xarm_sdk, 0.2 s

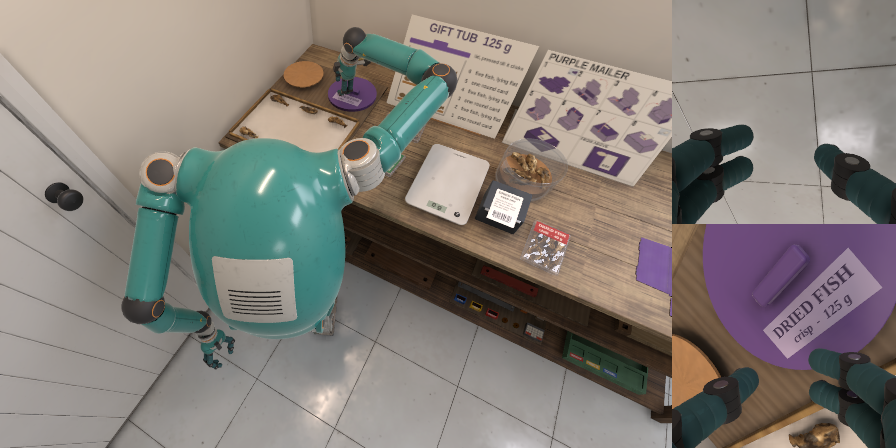R 622 -164 858, 35 21 -91, -85 -34 -40, 32, tips 0 -25 146, 12 24 147, -12 24 147. L -250 251 340, -30 -11 -95, 77 -61 -17, 39, tips 0 29 146, 12 -28 146, -12 -28 146. Base. Camera -454 -212 1678, 51 4 -86, 4 -100 -3
right.set_servo_cartesian([621.6, -164.4, 857.9, -156.2, 3.5, -66.9])
right.set_gripper_position(218)
right.move_thumb(0.0, -25.3, 145.8)
right.move_index(11.5, 24.1, 147.0)
right.move_middle(-11.5, 24.1, 146.5)
left.set_servo_cartesian([-250.3, 251.4, 340.4, -169.5, 15.8, 54.7])
left.set_gripper_position(265)
left.move_thumb(0.0, 28.7, 145.8)
left.move_index(11.5, -27.8, 146.3)
left.move_middle(-11.5, -27.8, 146.3)
base.move(0.0, 0.0, 0.0)

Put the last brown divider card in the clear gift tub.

right.set_servo_cartesian([655.5, -110.2, 852.1, -153.1, 1.7, -64.3])
right.set_gripper_position(219)
right.move_thumb(0.0, -25.7, 145.8)
right.move_index(11.5, 24.2, 147.0)
right.move_middle(-11.5, 23.2, 146.5)
left.set_gripper_position(269)
left.move_thumb(0.0, 28.4, 145.4)
left.move_index(11.5, -28.1, 146.4)
left.move_middle(-11.5, -28.1, 146.4)
base.move(0.0, -0.1, 0.0)
